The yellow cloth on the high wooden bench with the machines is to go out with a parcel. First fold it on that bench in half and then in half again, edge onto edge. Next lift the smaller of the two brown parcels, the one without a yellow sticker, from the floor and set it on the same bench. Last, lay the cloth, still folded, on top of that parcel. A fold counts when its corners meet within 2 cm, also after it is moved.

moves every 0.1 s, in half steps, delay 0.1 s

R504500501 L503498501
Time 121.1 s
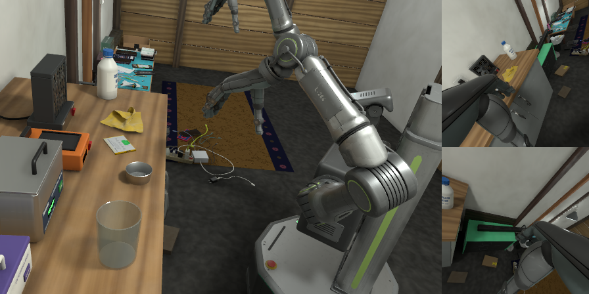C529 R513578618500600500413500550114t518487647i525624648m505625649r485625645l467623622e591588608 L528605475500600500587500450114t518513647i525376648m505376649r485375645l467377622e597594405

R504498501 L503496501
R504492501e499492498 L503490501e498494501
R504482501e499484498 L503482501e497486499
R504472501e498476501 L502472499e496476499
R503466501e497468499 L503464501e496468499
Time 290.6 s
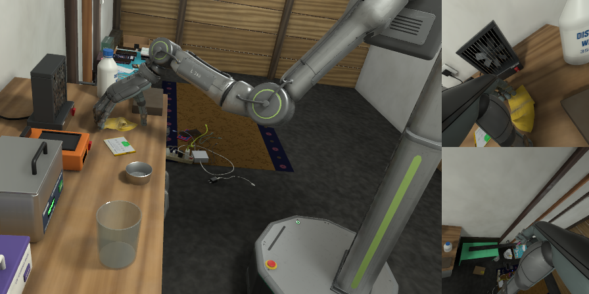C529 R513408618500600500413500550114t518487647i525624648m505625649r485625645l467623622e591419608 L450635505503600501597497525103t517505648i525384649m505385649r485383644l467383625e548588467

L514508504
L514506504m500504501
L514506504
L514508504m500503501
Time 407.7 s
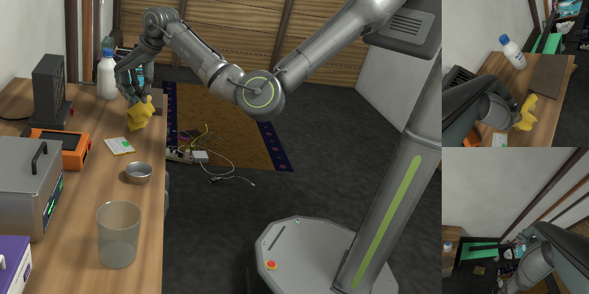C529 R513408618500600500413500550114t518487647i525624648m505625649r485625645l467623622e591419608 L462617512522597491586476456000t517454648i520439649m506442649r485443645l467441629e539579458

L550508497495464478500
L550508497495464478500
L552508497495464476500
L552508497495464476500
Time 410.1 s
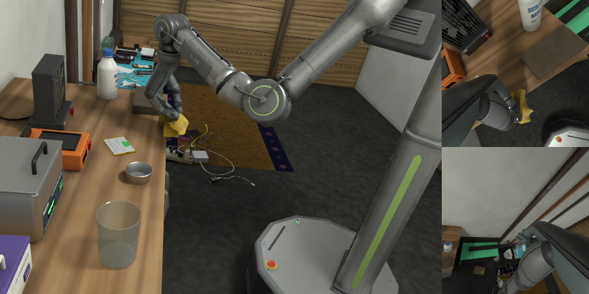C529 R513408618500600500413500550114t518487647i525624648m505625649r485625645l467623622e591419608 L488623511560580507579440510000t517453648i520438650m506442649r485443645l467441629e545585462

L480546499
L454530497
L436512492
L430504490
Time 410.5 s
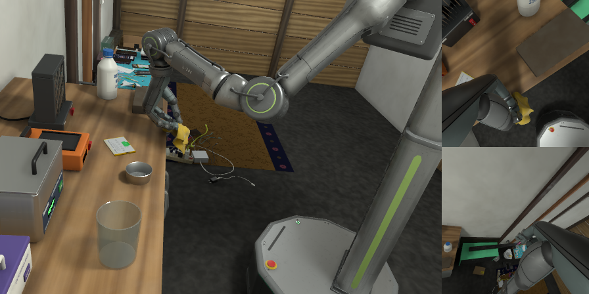C529 R513408618500600500413500550114t518487647i525624648m505625649r485625645l467623622e591419608 L486632512568573509572431509000t517453648i520438650m506442649r485443645l467441629e542583465

L428500490
L428500490
L428500492
L430498492
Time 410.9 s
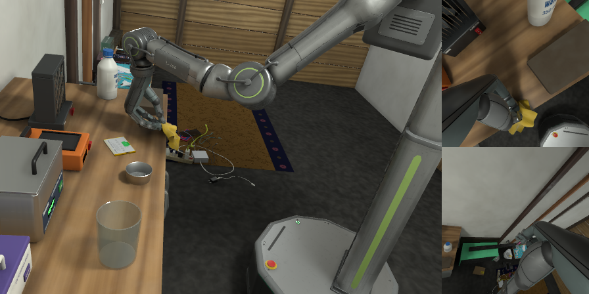C529 R513408618500600500413500550114t518487647i525624648m505625649r485625645l467623622e591419608 L474633510568573509572431509000t517453648i520438650m506442649r485443645l467441629e533577469

L432498492
L440498492
L460498495
hold
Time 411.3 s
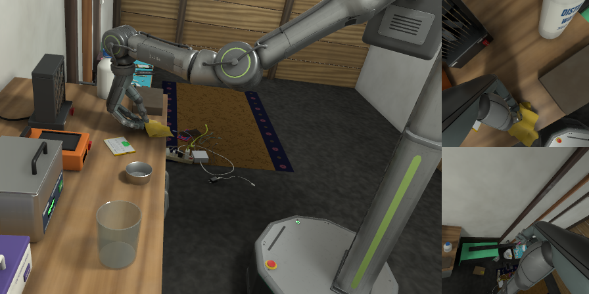C529 R513408618500600500413500550114t518487647i525624648m505625649r485625645l467623622e591419608 L462634509568573509572431509000t517453648i520438650m506442649r485443645l467441629e524568475

hold
hold
hold
L504496500
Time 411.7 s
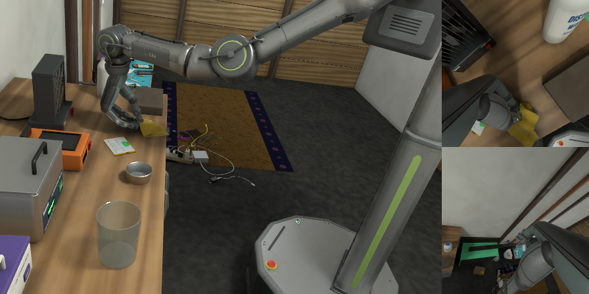C529 R513408618500600500413500550114t518487647i525624648m505625649r485625645l467623622e591419608 L459634508568573509573432509000t517453648i520438650m506442649r485443645l467441629e522566476

hold
Lt504473489i503518493m500507496
L504494500t503481493i504512496m499502498r500496500l499496501
L504492500t501496497i503500498m499493499r500491500l499492501
L504492500t500507500i503489501m500487500r500486501l500487501
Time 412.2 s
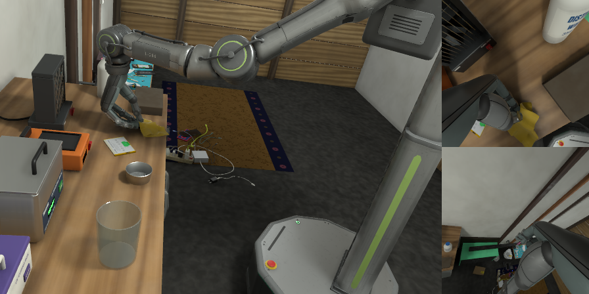C529 R513408618500600500413500550114t518487647i525624648m505625649r485625645l467623622e591419608 L459633508567573509573432509000t518453648i522438650m505442649r485442645l467440630e522566476

L504492500t499509500i501485501m500486501r500488500l500490500
Lt499510501i501490499m500491501l500493499
Lt500504501i500498499l500496499
hold
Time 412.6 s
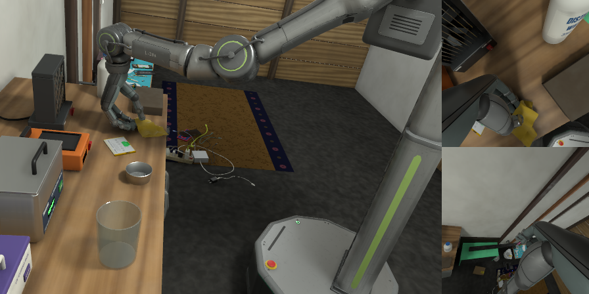C529 R513408618500600500413500550114t518487647i525624648m505625649r485625645l467623622e591419608 L459633508567573509573432509016t518461648i525426650m505428649r485428645l467427630e522566476

Lt500499500
hold
Lm500498501
L492486500
L474466497
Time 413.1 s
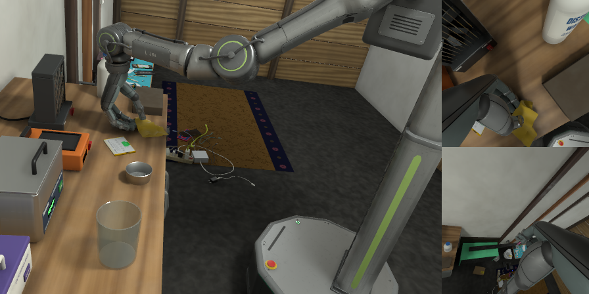C529 R513408618500600500413500550114t518487647i525624648m505625649r485625645l467623622e591419608 L459633508567573509573432509016t518461648i525427649m505428649r485427645l467425630e522566476

L468440495500500502500
L480414495500502506500m500501500
L500416490500506516500
L516438486501510526500
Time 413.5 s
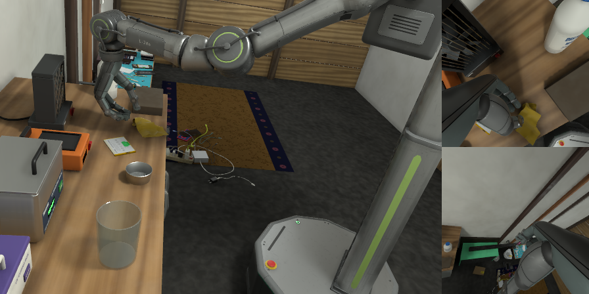C529 R512409618500600500413500550114t518487647i525624648m505625649r485625645l467623622e591419608 L454623507566575509574433509016t518461648i525427649m505427649r485427645l467424630e519562476

L527464483501512532500
L533478481501514538500
L533484481501516540500
L535486479501516542500
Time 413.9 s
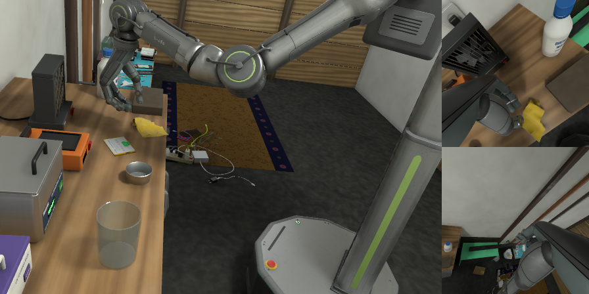C529 R513408618500600500413500550114t518487647i525624648m505625649r485625645l467623622e591419608 L457617504550586504586450503016t518461648i525427649m505427649r485427645l467424630e526569464

L535488479501516540500
L535488479501516542500
L533488479501516542500
L533488479501516542500
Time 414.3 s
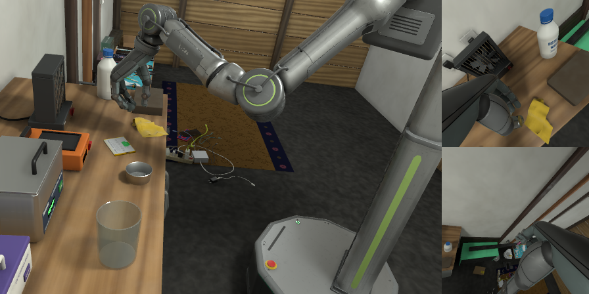C529 R513408618500600500413500550114t518487647i525624648m505625649r485625645l467623622e591419608 L461615501528596501596472494016t518461648i525427649m505427649r485427645l467424630e538576452

L533488479501514540500
L531490483503514534500
L524492487501510526500
L514494492502506516500
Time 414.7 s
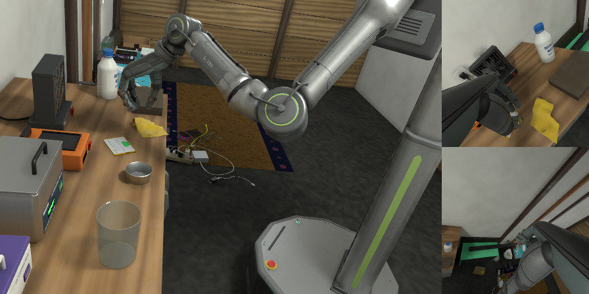C529 R513408618500600500413500550114t518487647i525624648m505625649r485625645l467623622e591419608 L465614497505600500599495485016t518461648i525427649m505427649r485427645l467424630e550581441

L508496496
hold
hold
hold
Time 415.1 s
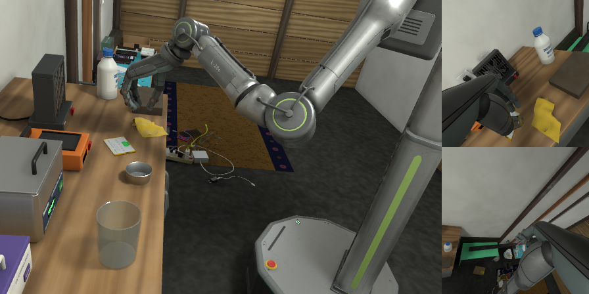C529 R513409618500600500413500550114t518487647i525624648m505625649r485625645l467623622e591419608 L465614496500600500599500484016t518461648i525427649m505427649r485427645l467424630e554582438

L504502504500508500500t500501500m500499500r500499500l500499500
L504506508500518500500t500504500i500496500m500495500r500495500l500495500
L504512512500528500500t500508500i500492500m500492500r500492500l500492500
L506514514500534500500t500510500i500490500m500490500r500490500l500490500
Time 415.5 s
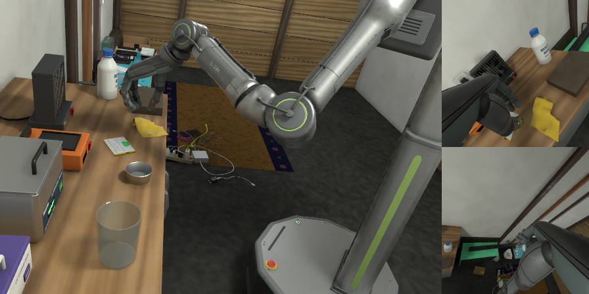C529 R513408618500600500413500550114t518487647i525624648m505625649r485625645l467623622e591419608 L466614497501600500597499478021t518463648i525425649m505424649r485424645l467421630e555582438

L506516516500538502500t500508500i500492500
L505516518500540502500i500496500r500496500
L507516518500540502500
L507516518500540500500
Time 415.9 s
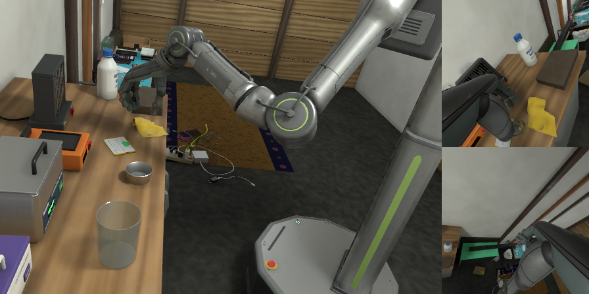C529 R513408618500600500413500550114t518487647i525624648m505625649r485625645l467623622e591419608 L466618500500600499590500456038t517472648i525416649m505416649r485415645l467413630e555582437

L505518518500540500500
L505518518502540500500
L505518518502540500500
L505516518502540500500
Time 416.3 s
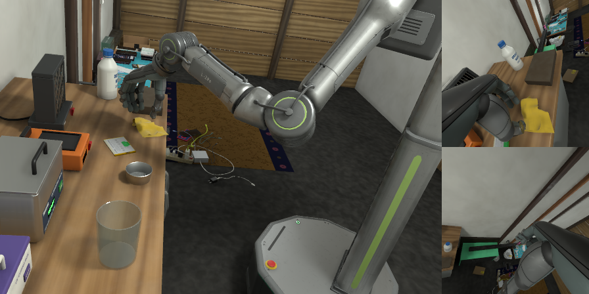C529 R513408618500600500413500550114t518487647i525624648m505625649r485625645l467623622e591419608 L467621503500600499577499436039t517473648i525416649m505416649r485415645l467413630e554581437

L505516518500542500500
L505518520500542500500
L505530518500538500500
L508540516500534500500
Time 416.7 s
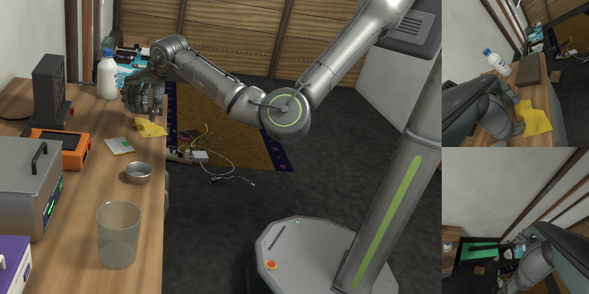C529 R513408618500600500413500550114t518487647i525624648m505625649r485625645l467623622e591419608 L467625506500600499559499419039t517473648i525416649m505416649r485415645l467413630e551581439

L506548510500524500500
L504544506500514502500
L504530504
L504514502
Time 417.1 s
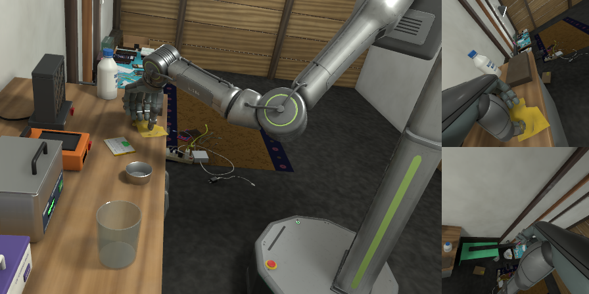C529 R513408618500600500413500550114t518487647i525624648m505625649r485625645l467623622e591419608 L468633508500600499548500412039t517473648i525416649m505416649r485415645l467413630e551582443

L502502500500502500500
hold
hold
hold
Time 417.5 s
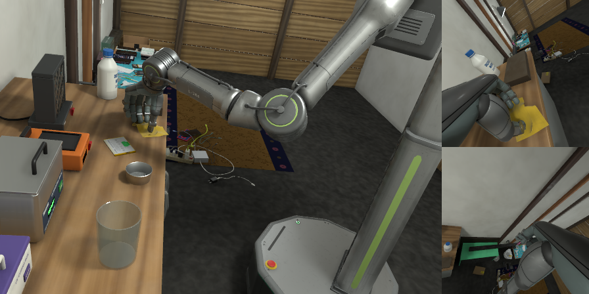C529 R513408618500600500413500550114t518487647i525624648m505625649r485625645l467623622e591419608 L468634508500600500547500412039t517473648i525416649m505416649r485415645l467413630e551583444

L502500500
L504502500
L504504500
L504504500m500499500
L502504500
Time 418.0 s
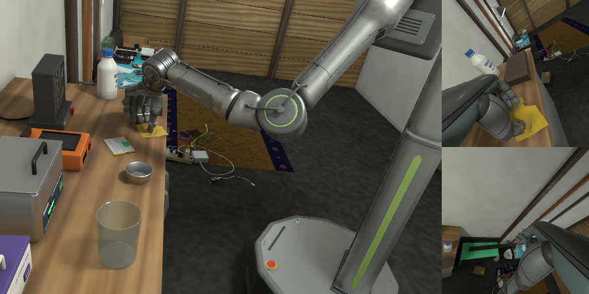C529 R513408618500600500413500550114t518487647i525624648m505625649r485625645l467623622e591419608 L468635508500600500547500412039t517473648i525416649m505416649r485415645l467413630e551583444

Lm500499500
hold
hold
L500502500t500503500i500495500m500496500r500497500l500496500
L498502500t500507500i500491500m500491500r500493500l500493500
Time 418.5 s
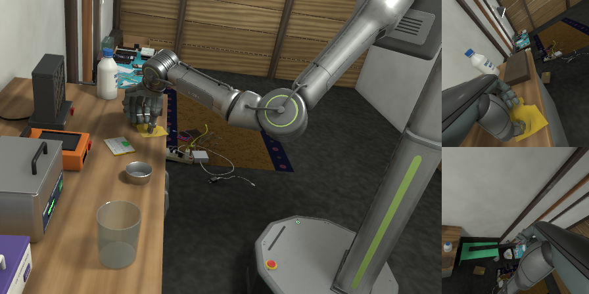C529 R513408618500600500413500550114t518487647i525624648m505625649r485625645l467623622e591419608 L468635508500600500547500412039t517473648i525416649m505416649r485415645l467413630e551583444

L494502500t500510500i500486500m500486500r500490500l500490500
L490502500t500511500i500483500m500483500r500489500l501493500
L490502498t501511500i500481499m500482500r500489500l500491500
L490502498t501514500i500480498m500481499r500489500l500489500
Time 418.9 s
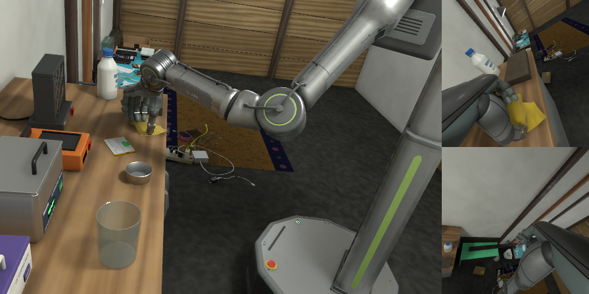C529 R513408618500600500413500550114t518487647i525624648m505625649r485625645l467623622e591419608 L466635508500600500547500412061t517481648i525403649m505401648r485403645l468402630e550583445

L490502498t501518500i500482498m500484499r500491500
L488502500t500512500i500489499m500489500
L488502500t500502500i500497500r500499500
L488500500t500498500i500502501m500500501
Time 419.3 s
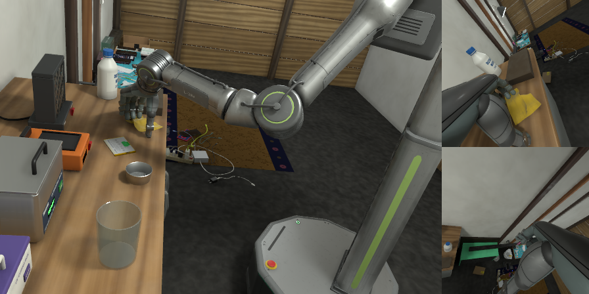C529 R513408618500600500413500550114t518487647i525624648m505625649r485625645l467623622e591419608 L464635507500600500547500412095t518497648i525383647m505385647r485393645l467392629e549582445

L490502498t500497500i500505501m499503501r500501500
L490502498i500506502m499505502
L490502498i500507501m499506502
L490504496i500507501m499506502
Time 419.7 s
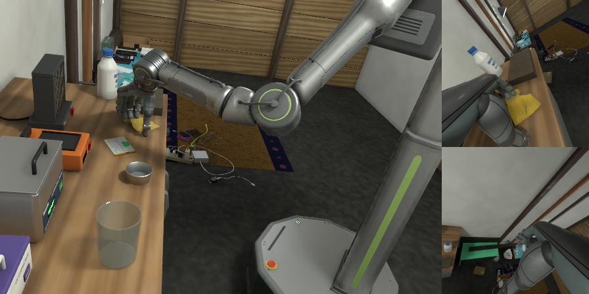C529 R513408618500600500413500550114t518487647i525624648m505625649r485625645l467623622e591419608 L462635507499600500546501411089t518494648i525388649m505387648r485394645l467392629e547581446

L492504496i500506500m499506501
Li500504500m499506501
L498506498498498498500i500503500m499505501
Li500501500m499505501
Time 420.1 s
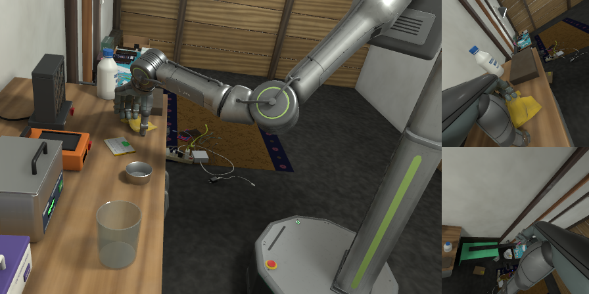C529 R513408618500600500413500550114t518487647i525624648m505625649r485625645l467623622e591419608 L460635507499600501546501411082t518494648i525395649m505393649r485394645l467392629e546580447

hold
Li500499500
L504504496
L504498496
L504488496m500503500
L504462498
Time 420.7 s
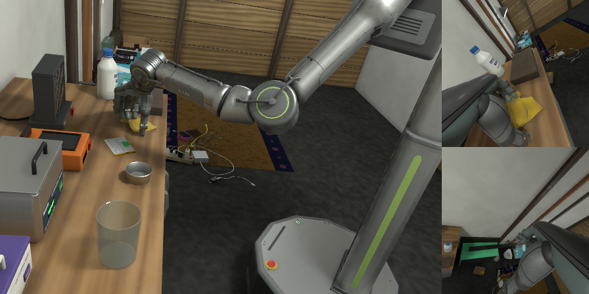C529 R513408618500600500413500550114t518487647i525624648m505625649r485625645l467623622e591419608 L460635507499600501547501412081t518494648i525395649m504395649r485394645l467392629e546580447

L504432500
L502428502m500499500
Lm500498500
L504480502
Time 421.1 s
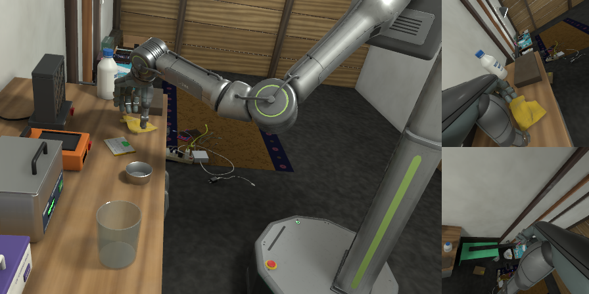C529 R513408618500600500413500550114t518487647i525624648m505625649r485625645l467623622e591419608 L460627507500600500547500412080t518494648i525395649m504397649r485394645l467392629e544578444

Lm500498500
hold
hold
L502496498500492500500t500497500i500503500m501503500r500502500l500504501
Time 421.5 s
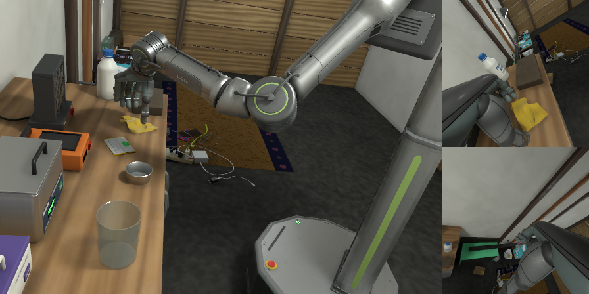C529 R513408618500600500413500550114t518487647i525624648m505625649r485625645l467623622e591419608 L460625507500600500547500412081t518494648i525395649m504395649r485394645l467392629e544577443

L500494498500482500500t500494500i500507500m501506500r500506500l500507501
L498492496500472502500t500491500i500509500m500509500r500509500l500510500
L496490498500464502500t500489500i500510500m500510500r500511500l500510500
L496490496500460502500t500489500i500511500m500511500r500511500l500510500
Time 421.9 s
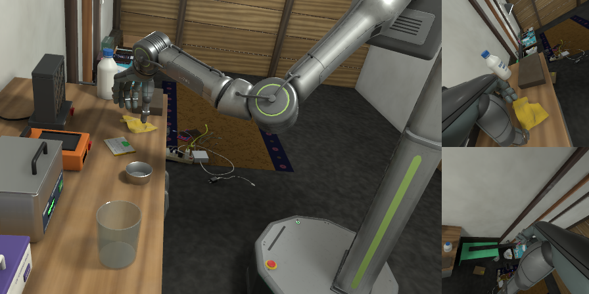C529 R513408618500600500413500550114t518487647i525624648m505625649r485625645l467623622e591419608 L460625506500600500554500416069t518488648i525401649m505400649r485400645l468400630e545578443

L496490498500458500500t500490500i500511500m500511500r500511500l500510500
L496490496500458500500t500491500i500511500m500511500r500510500l500510500
L496490496500458500500t500491500i500511500m500511500r500511500l500510500
L496490496500458502500t499490500i500510500r500511500l500505500
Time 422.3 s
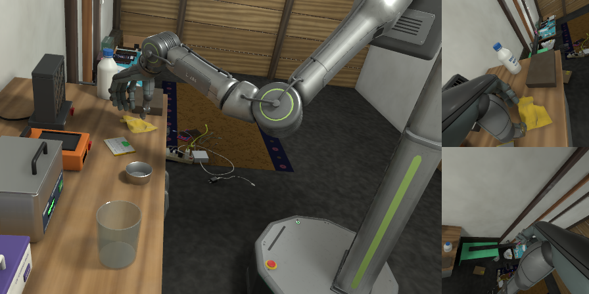C529 R513408618500600500413500550114t518487647i525624648m505625649r485625645l467623622e591419608 L459623506500600500573500432043t518476648i525415649m505415650r485414645l468413630e548580443

L496490496500458502500t499491500i500505500m500506500r500505500l500505500
L496490496500458500500t500497500i500503500m500504500r500504500l500504500
L496490496498458500500i500501500m500501500
L496490496498458500500t501495498i500504499m500502499
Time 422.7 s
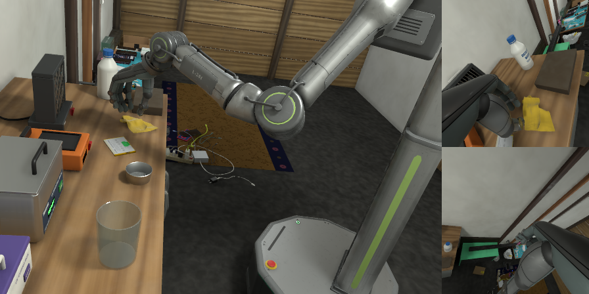C529 R513408618500600500413500550114t518487647i525624648m505625649r485625645l467623622e591419608 L458622505500600500588500452024t518465648i525424649m505424650r485423645l468421630e550582444

L496490496498456500500t500499500i500501500
L496490498500456502500t500499500
L496490496500458502500t500494498i500503499m500502499
L496490496498458500500t501485496i500508498m500504499
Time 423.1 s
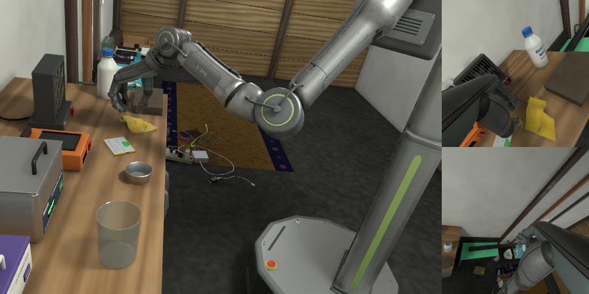C529 R513408618500600500413500550114t518487647i525624648m505625649r485625645l467623622e591419608 L456621504500600500597500476021t518464648i525426649m505425649r485425645l468422630e550584449

L496490496498458500500t500501500i500499500m500499500
L494490496498458500500t500501501i500499501m500499501
L496490496500458500500t499508503i500494501m500497501
L496488498500458500500m500499501
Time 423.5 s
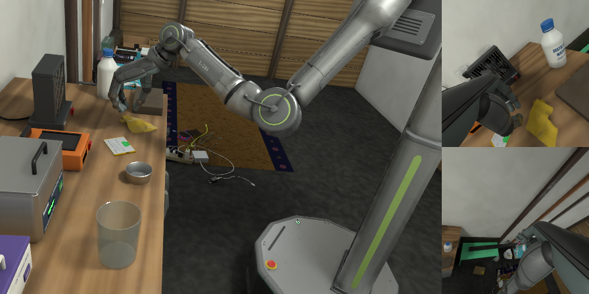C529 R513408618500600500413500550114t518487647i525624648m505625649r485625645l467623622e591419608 L455620503500600500600500501014t518459646i525428649m505426648r485425645l468422630e550586454

L496488496498458500500
L496490496498458500500t500501500
L496490498498460500500
L496492498498466500500
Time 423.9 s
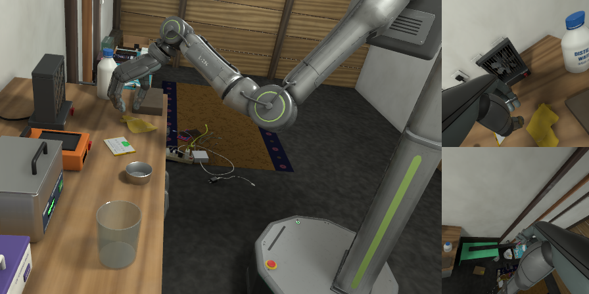C529 R513408618500600500413500550114t518487647i525624648m505625649r485625645l467623622e591419608 L454618502500600500597500526020t518463648i525425649m505425649r485425645l468422630e548587460

L498494498500474500500
L500494498500484502500
hold
hold
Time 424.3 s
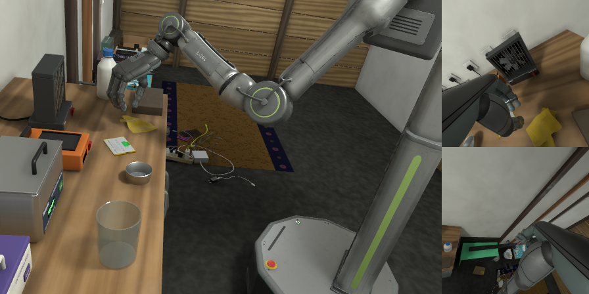C529 R513408618500600500413500550114t518487647i525624648m505625649r485625645l467623622e591419608 L453618502500600500591500542020t518463648i525425649m505425649r485425645l468422630e546586465

hold
hold
L518514509500492500500t500499500m500502499r500502500l500502500
L532534513500482498500t500497500i500503500m500503499r500503500l500503500
